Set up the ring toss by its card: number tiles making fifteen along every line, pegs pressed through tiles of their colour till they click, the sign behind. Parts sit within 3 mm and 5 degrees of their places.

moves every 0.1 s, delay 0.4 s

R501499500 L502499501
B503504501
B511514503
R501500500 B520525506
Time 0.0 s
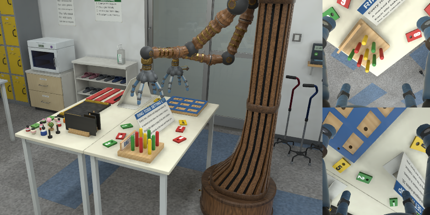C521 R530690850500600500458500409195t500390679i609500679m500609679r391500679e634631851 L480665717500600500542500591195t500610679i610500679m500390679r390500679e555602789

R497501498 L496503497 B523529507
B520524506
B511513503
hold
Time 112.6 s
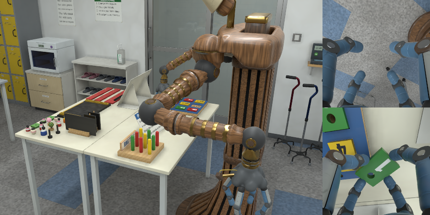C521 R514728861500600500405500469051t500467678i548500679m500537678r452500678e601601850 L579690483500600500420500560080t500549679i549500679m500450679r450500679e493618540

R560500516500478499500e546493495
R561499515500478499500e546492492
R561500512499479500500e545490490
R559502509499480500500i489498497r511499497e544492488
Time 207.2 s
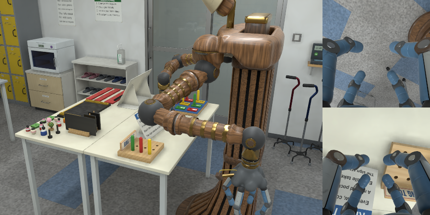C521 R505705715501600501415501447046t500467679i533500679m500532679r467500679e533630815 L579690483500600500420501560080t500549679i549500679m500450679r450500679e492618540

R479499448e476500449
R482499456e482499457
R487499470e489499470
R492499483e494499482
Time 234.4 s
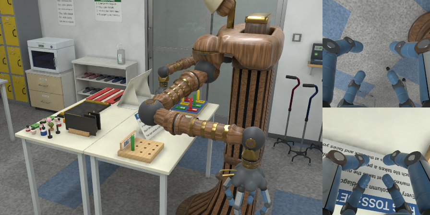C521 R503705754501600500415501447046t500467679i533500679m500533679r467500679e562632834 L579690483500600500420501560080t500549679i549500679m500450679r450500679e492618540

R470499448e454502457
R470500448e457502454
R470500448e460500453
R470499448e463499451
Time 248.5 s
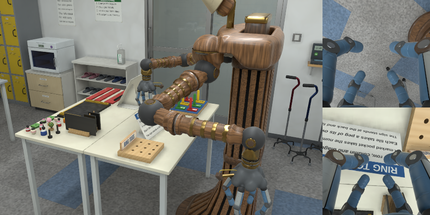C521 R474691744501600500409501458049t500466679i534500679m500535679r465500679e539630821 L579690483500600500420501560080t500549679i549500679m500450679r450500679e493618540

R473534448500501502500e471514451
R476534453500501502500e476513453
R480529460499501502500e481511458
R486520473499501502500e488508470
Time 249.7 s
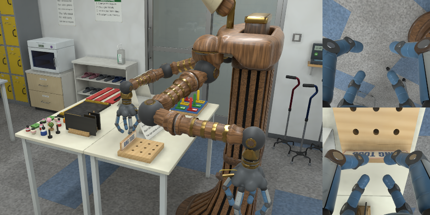C521 R449713698500600500407500462050t500466679i534500679m500535679r465500679e512638781 L579689483500600500420500560080t500549679i549500679m500450679r450500679e493618540

R501522500t500505500i495500500m500495500r506500500e501508494
R501516500t500505500i495500500m500495500r506500500
R501508501t500505500i495500500m500495500r506500500
R502503501t500505500i494500500m500495500r506500500
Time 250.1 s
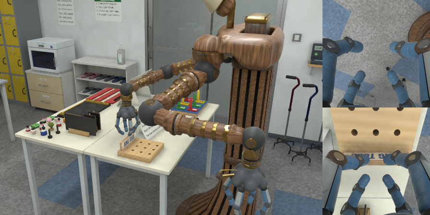C521 R449718697500600500407500462045t500468679i532500679m500533679r468500679e513641780 L579690483500600500420500560080t500549679i549500679m500450679r450500679e493618540

Rt500505500i494500500m500495500r506500500
Rt500505500i494500500m500495500r506500500
R501499500t500505500i494500500m500495500r507500499
Rt500500499i497500500m500495500r502500499
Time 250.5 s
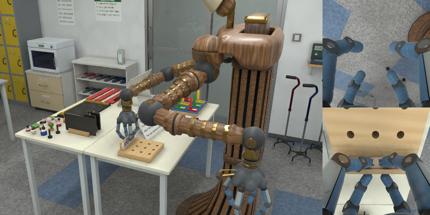C521 R449726697500600500407500462032t500475679i526500679m500527679r475500679e514644779 L579690483500600500420500560080t500549679i549500679m500450679r450500679e493618540

Rt500502499i497500498m500498499r504499498
Rt500505498i493500496m501494497r509499496
Rt500509497i489501494m501491495r513499494
Rt500509496i488501494m501489494r514498493
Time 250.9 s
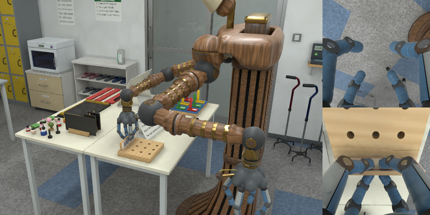C521 R449726697500600500407500462021t500480680i520500680m500521679r480501680e514644779 L579690483500600500420500560080t500549679i549500679m500450679r450500679e493618540

R501497501t500508495i490502494
R501491500i491503495m503490494r512495493
R501483500i492504496m504491495
R501471500
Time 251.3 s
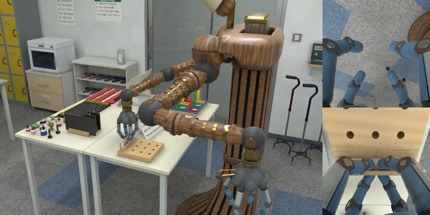C521 R449726697500600500407500462018t500481679i518499678m499519679r482502679e514644779 L579690483500600500420500560080t500549679i549500679m500450679r450500679e493618540

R501461501i492505497r512493494e493481503
R502457501e492478503
R502456503i492506496r512492494e493478504
R504456511
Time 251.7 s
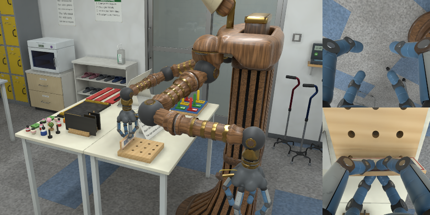C521 R449721697500600500407500462016t500482678i516498678m498518677r483503679e513641780 L579690483500600500420500560080t500549679i549500679m500450679r450500679e493618540

R507456521
R512457535i492507495r512491493
R516458548e516481539
R519464556i492508496m505492496e522481544
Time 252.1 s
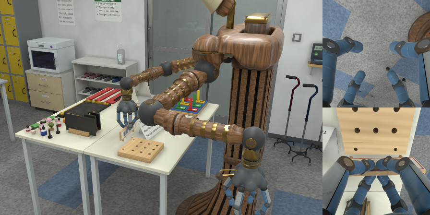C521 R449705698499600500407499462016t500482678i516498678m498518677r483503679e511634782 L579690483500600500420500560080t500549679i549500679m500450679r450500679e493618540

R520472559
R520484560
R520494560e535501539
R520499560e536491539
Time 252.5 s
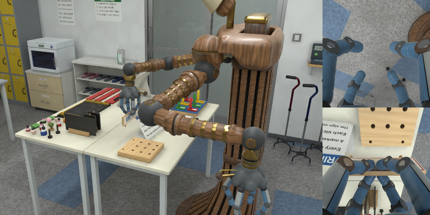C521 R454686712499600500407499462016t500482678i516498678m498518677r483502679e516626796 L579690483500600500420500560080t500549679i549500679m500450679r450500679e493618540

R520500560t499507496m506492495e537479539
R520499560e540483536
R521499560500501499500e542494531
R521500560e543499527
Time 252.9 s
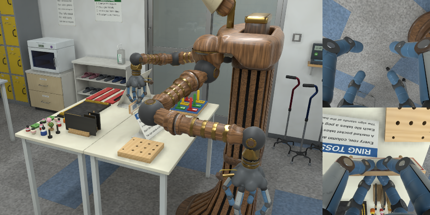C521 R463678741499600499407499462016t500482678i516498678m498518678r483502679e536623820 L579690483500600500420500560080t500549679i549500679m500450679r450500679e493618540

R520500560e542500523
R520499559e542497521
R520499559t499508496m507492496e540495518
R520499559e541497516
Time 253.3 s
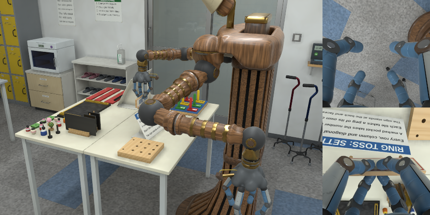C521 R472678767499600499407499463016t500482678i516498678m498518677r483502679e555619835 L579690483500600500420500560080t500549679i549500679m500450679r450500679e493618540

R520499559e539498513
R520499560e538497511
R520499560e536496509
R520499559e532495507
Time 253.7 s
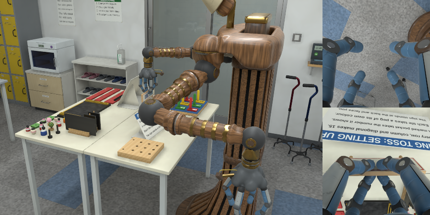C521 R481678793500600499407500463016t500482678i516498678m498518677r483502679e575618843 L579690483500600500420500560080t500549679i549500679m500450679r450500679e493618540

R520499559e531494506
R520499559e526496504
R520500559e524496503
R520501559e522496502
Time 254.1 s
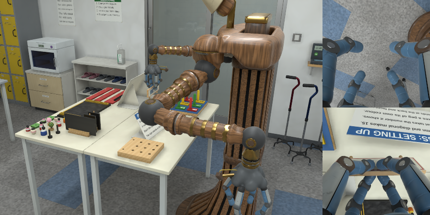C521 R489678819500600499407500463016t500482678i516498678m498518677r483502679e592617847 L579690483500600500420500560080t500549679i549500679m500450679r450500679e493618540

R520502560e519498501
R520508559e514499501
R520516559501501500500e511503500
R519525559t499508496i492508495m508492496e506507499
